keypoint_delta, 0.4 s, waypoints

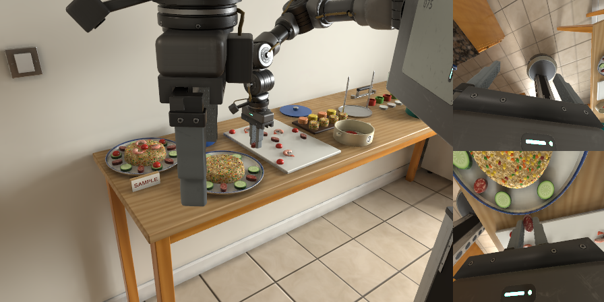R 102 525 1063, 0 100 0, -57 0 82, 19. L -23 163 301, 0 100 0, 5 0 100, 110. Camera 604, 0 46 89, 100 -1 0

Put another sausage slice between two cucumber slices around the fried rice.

R474510481497500504504500498 L500500500
